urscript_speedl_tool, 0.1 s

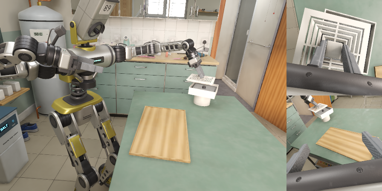R -166 171 665, 84 31 44, 47 0 -89, 110. L 377 329 1135, 49 84 -24, -43 -1 -90, 33. Base. Camera 1334, 2 39 92, 100 -4 0

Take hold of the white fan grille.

speedl(in_tool([0.000, 0.000, 0.000, 0.00, 0.00, 0.00]), a=5) # right
rq_move(0) # right
speedl(in_tool([-0.002, -0.041, 0.029, -0.03, 0.02, 0.06]), a=5) # left
rq_move(202) # left
set_base([0.000, 0.000, 0.00])
